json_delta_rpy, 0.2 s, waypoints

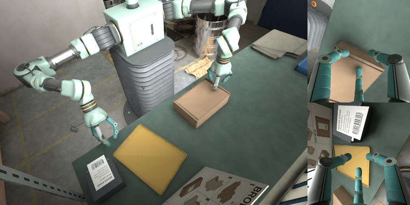R 447 -459 885, 60 -5 -80, -75 31 -58, 41, tips 0 -29 146, 25 14 147, -25 14 147. L 513 151 870, -3 7 -100, 50 87 5, 54, tips 0 35 146, 31 -18 146, -30 -16 146. Base. Camera 838 -431 1503, -54 31 -78, 59 80 -10

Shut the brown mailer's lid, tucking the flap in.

{"right": {"position": {"x": -13.1, "y": -59.8, "z": -3.7}, "rotation": {"roll": -7.0, "pitch": -3.5, "yaw": 9.1}, "grip": 0.30, "thumb": {"thumb_x": 0.0, "thumb_y": -0.2, "thumb_z": 0.1}, "index": {"index_x": 0.4, "index_y": 0.0, "index_z": 0.0}, "middle": {"middle_x": -0.3, "middle_y": 0.4, "middle_z": -0.2}}, "left": {"position": {"x": -1.5, "y": 1.1, "z": -7.5}, "rotation": {"roll": 0.6, "pitch": 0.8, "yaw": -0.1}, "grip": 0.41, "thumb": {"thumb_x": 0.0, "thumb_y": -0.1, "thumb_z": -0.2}, "index": {"index_x": 0.4, "index_y": -0.4, "index_z": 0.0}, "middle": {"middle_x": -3.5, "middle_y": -6.4, "middle_z": 3.0}}, "base": {"forward": 0.1, "left": 0.0, "turn_left": 0.0}}
